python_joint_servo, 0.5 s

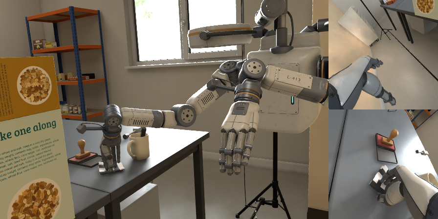R joints 52 24 24 46 -37 -101 83, 444 -518 758, 5 11 -99, -55 -83 -12, 31, tips 15 23 124, 21 69 125, 4 70 125, -12 71 122, -27 73 110. L joints 77 13 -68 87 41 -93 63, 531 -16 891, 0 0 -100, -100 0 0, 96, tips 15 12 123, 21 -106 124, 4 -106 125, -13 -107 122, -28 -104 102. Torso joints 463. Camera 1153 202 1136, -82 -54 -17, -54 84 -7
right.servo_j([0.916, 0.414, 0.427, 0.807, -0.644, -1.761, 1.445])
right.gripper.move(0.031)
right.move_thumb(0.015, 0.023, 0.124)
right.move_index(0.021, 0.069, 0.125)
right.move_middle(0.004, 0.070, 0.125)
right.move_ring(-0.012, 0.071, 0.122)
right.move_little(-0.027, 0.073, 0.110)
left.servo_j([1.347, 0.221, -1.191, 1.520, 0.723, -1.617, 1.108])
left.gripper.move(0.096)
left.move_thumb(0.015, 0.012, 0.123)
left.move_index(0.021, -0.106, 0.124)
left.move_middle(0.004, -0.106, 0.125)
left.move_ring(-0.013, -0.107, 0.122)
left.move_little(-0.028, -0.104, 0.102)
torso.move(0.463)

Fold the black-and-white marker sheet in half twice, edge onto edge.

right.servo_j([0.796, 0.364, 0.409, 1.025, -0.585, -1.766, 1.236])
right.gripper.move(0.033)
right.move_thumb(0.015, 0.023, 0.125)
right.move_index(0.021, 0.072, 0.125)
right.move_ring(-0.012, 0.070, 0.122)
right.move_little(-0.027, 0.072, 0.110)
left.servo_j([1.347, 0.219, -1.191, 1.517, 0.723, -1.617, 1.107])
